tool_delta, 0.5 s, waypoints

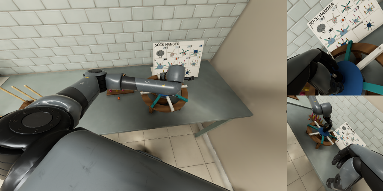R 521 293 130, 0 100 1, -52 0 85, 38, tips 17 20 124, 26 74 124, 6 74 124, -13 40 67. L 148 487 432, 1 100 0, 12 0 -99, 37, tips 17 -20 124, 26 -73 125, 6 -73 124, -13 -41 66. Base. Camera 1445, 0 81 58, 100 0 0

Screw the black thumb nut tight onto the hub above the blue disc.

R501500500500500500501t500499500i500500500m500500500r500500500 L499498499500499500499t500499500i500500500m500501500r500500499 B500500500
